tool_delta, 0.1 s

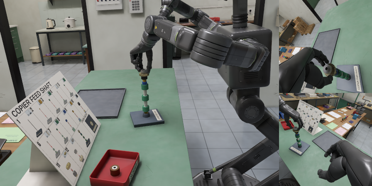R 104 203 1388, 14 91 -40, -95 0 -32, 26, tips 15 18 124, 15 75 125, 6 44 74, -10 40 66, -21 39 59. L 4 295 1072, 0 100 0, 63 0 -78, 35, tips 16 -22 124, 23 -72 125, 6 -72 125, -10 -40 66, -21 -39 59. Base. Camera 540, -2 35 94, 100 6 0

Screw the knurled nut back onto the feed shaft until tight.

R500500500500500500501t500500500i500500500m500500500r500500500l500500500 L501499500500500448499t500500500i500500500m500500500r500500500l500500500 B500500500
